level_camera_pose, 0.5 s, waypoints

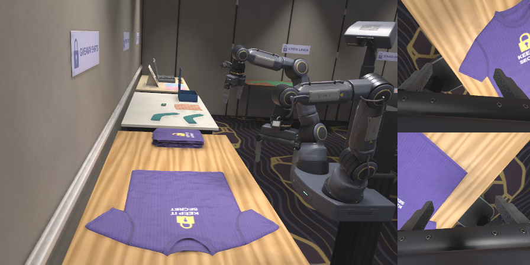R 187 282 1608, -6 99 15, 62 -8 78, 110. L 283 381 1017, 0 100 0, -87 0 49, 110. Base. Camera 718, 2 28 96, 100 -8 0
R547571652494599515562492578110 L571595504500600500413500549110 B500500500

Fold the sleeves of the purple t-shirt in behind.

R536579693497597525592493538110 L550608509500600500400500492110
